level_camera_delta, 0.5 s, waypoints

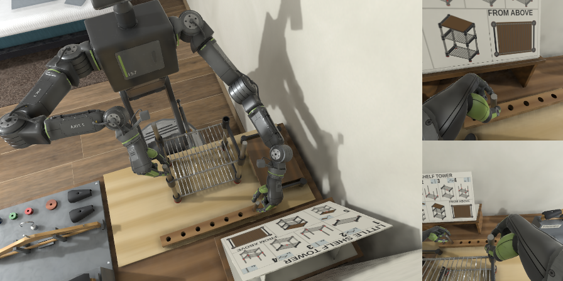R -155 864 360, 62 79 0, 0 0 -100, 4, tips 16 33 124, 17 58 126, 7 45 63, -10 43 56, -22 39 53. L 166 1092 307, -54 81 -22, -38 0 93, 12, tips 15 -27 124, 15 -66 126, 6 -43 74, -10 -40 66, -21 -39 60. Base. Camera 1208, -1 88 47, 100 1 0

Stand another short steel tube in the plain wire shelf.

R485475502500500500520t499488500i499516499m500499504r500499504l500501502 L500500500500500500488t500493500i501510500m500500500r500500500l500500500 B500501500
